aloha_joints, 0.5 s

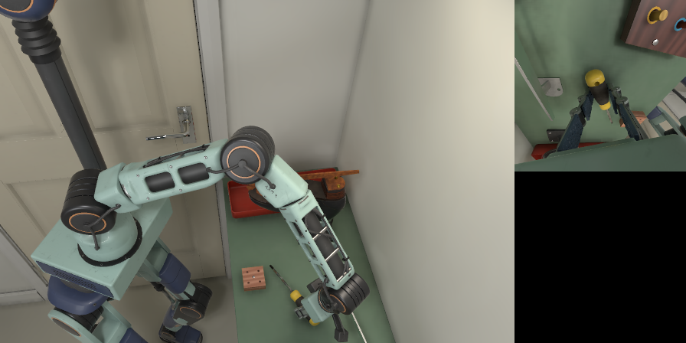R joints -24 62 -31 86 46 63 8, 508 90 806, -28 20 -94, -58 -82 0, 34. Torso joints 388. Base. Camera 542 -382 1891, -22 61 -76, 94 34 0
[-0.422, 1.085, -0.543, 1.505, 0.800, 1.105, 0.147, 0.25, 0.388, 0.000, 0.000, 0.000]

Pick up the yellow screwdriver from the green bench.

[-0.427, 1.071, -0.547, 1.515, 0.793, 1.106, 0.149, 0.00, 0.388, 0.000, 0.000, 0.000]
